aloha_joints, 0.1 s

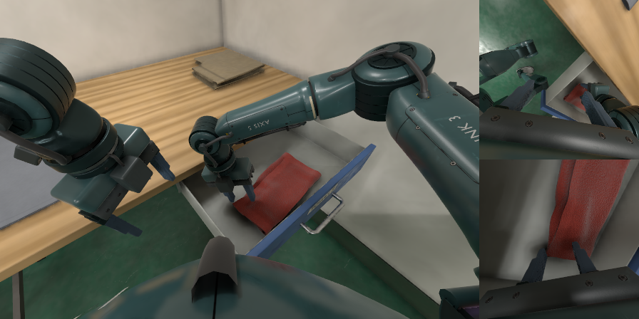R joints 97 5 -116 90 -79 85 97, 398 -37 740, -10 -33 -94, -26 -90 34, 48. L joints 139 45 -121 140 -68 60 147, 298 123 903, 11 -17 -98, 89 -42 17, 90. Torso joints 254. Base. Head -5 46. Camera 110 -7 1183, 69 -6 -72, -9 -100 0
[2.434, 0.786, -2.120, 2.439, -1.183, 1.051, 2.563, 0.82, 1.693, 0.084, -2.017, 1.567, -1.385, 1.485, 1.695, 0.44, 0.254, 0.000, 0.000, 0.000, -0.087, 0.804]

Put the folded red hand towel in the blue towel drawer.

[2.433, 0.785, -2.120, 2.437, -1.182, 1.052, 2.563, 0.82, 1.692, 0.078, -2.019, 1.564, -1.389, 1.486, 1.694, 0.44, 0.254, 0.000, 0.000, 0.000, -0.088, 0.805]
